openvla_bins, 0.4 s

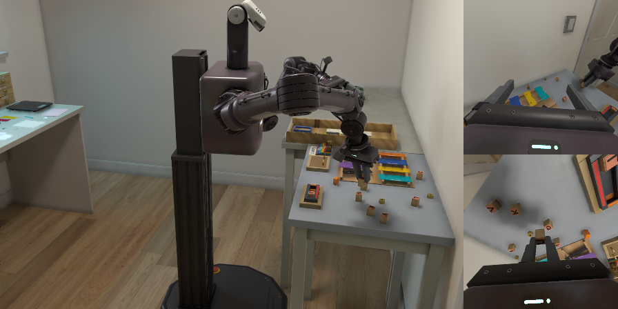R 419 72 1454, 29 78 55, -68 -24 69, 19. L 441 -210 1684, 68 52 -52, -72 34 -60, 110. Base. Camera 708, -1 -93 -37

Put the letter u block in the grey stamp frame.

54 123 143 128 61 105 0 128 128 128 128 128 128 255 128 128 128
